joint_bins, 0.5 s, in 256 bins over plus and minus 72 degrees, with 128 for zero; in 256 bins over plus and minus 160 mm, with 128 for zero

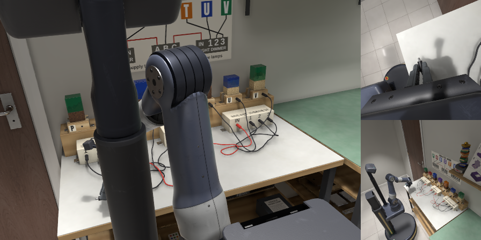R joints -16 18 104 30 53 -88, 405 189 59, 2 42 -91, 100 -6 0, 11. Torso joints 377. Base. Camera -335 176 621, 86 -27 -43, -33 -94 -5

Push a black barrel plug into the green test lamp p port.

125 136 100 109 125 198 0 128 128 128 128
